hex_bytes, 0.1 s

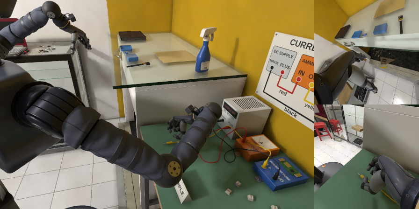R 76 548 633, -44 86 -24, -47 0 88, 10, tips 17 29 107, 18 65 108, 7 44 74, -10 41 66, -21 39 59. L -406 261 992, 0 100 0, -47 0 -88, 96, tips 15 12 123, 21 -106 124, 4 -106 125, -13 -107 122, -28 -104 102. Camera 599, 1 52 86, 100 -2 0

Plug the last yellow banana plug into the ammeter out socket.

7F8803815800800800E40800800800800800800800800800800800800800800800800800800800800800000800800800800800800800800800800800800800800800
